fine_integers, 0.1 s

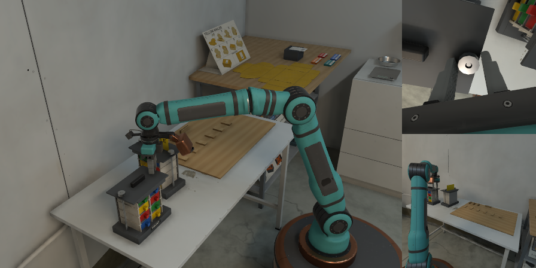R 797 220 212, 0 0 -100, 9 -100 0, 33. Base. Camera 350 1400 1045, 18 -86 -48, -98 -20 -2
79721,22015,21248,-31372,-1374,-23,3276,0,0,0

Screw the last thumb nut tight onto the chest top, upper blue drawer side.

79737,22028,21227,-31389,-1325,-10,3276,-4,4,1
